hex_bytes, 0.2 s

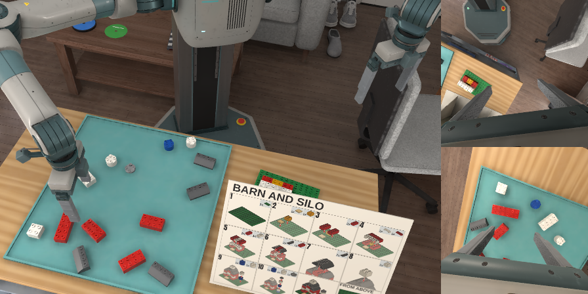R -314 961 565, 1 100 0, 3 0 100, 110. L 483 775 817, 0 100 0, 92 0 40, 128. Base. Camera 1064, 5 79 61, 100 -6 0

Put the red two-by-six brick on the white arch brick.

9406DC8D87F08108562468007FB7FF800800800000800800800
